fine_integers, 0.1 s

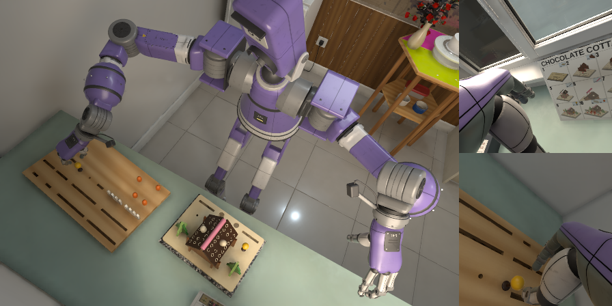R 488 -482 96, -11 -24 -96, 93 -38 -1, 16, tips 15 25 124, 15 68 126, 7 44 74, -10 40 66. L 463 399 396, 0 0 -100, -86 -50 0, 96, tips 15 12 123, 21 -106 124, 4 -106 125, -13 -107 122. Base. Camera 802 145 1057, -55 -16 -82, -47 87 14
48818,-48195,9617,24744,16631,-3409,1570,1504,2533,12427,1521,6842,12554,650,4364,7417,-982,4049,6607,46315,39896,39594,27217,-15667,51,9600,1506,1203,12307,2107,-10567,12423,400,-10621,12530,-1251,-10691,12154,0,0,0

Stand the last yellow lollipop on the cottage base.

48938,-48529,8595,24779,16530,-3346,1524,1428,2549,12430,1508,6810,12547,571,4345,7385,-981,4048,6615,46319,39919,39585,27217,-15665,47,9600,1506,1203,12307,2108,-10567,12423,400,-10621,12530,-1251,-10691,12154,1,1,0
